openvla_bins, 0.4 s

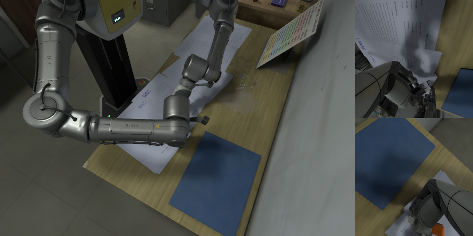R 34 58 804, 28 -13 95, -31 92 22, 0, tips 23 48 87, 18 53 135, 7 47 80, -11 43 71. L 3 21 807, -9 94 -33, 56 -23 -79, 18, tips 15 -32 135, 26 -65 136, 6 -67 136, -11 -47 60. Base. Camera 761, 0 -53 -85

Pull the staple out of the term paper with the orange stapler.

119 146 118 129 132 132 0 128 128 128 128 128 128 128 128 128 128 128 128 116 142 120 127 130 132 8 128 128 128 128 128 128 128 128 128 128 128 128 128 128 128
